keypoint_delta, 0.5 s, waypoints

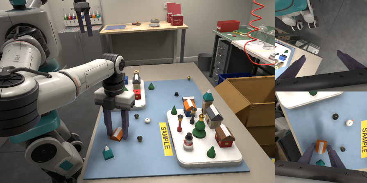R -103 449 470, -5 99 -12, 93 0 -36, 52. L -325 209 1092, 0 100 0, -55 0 83, 128. Base. Camera 473, -3 51 86, 100 6 0

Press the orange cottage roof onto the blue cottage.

R500500500521500491479500508 B500500500
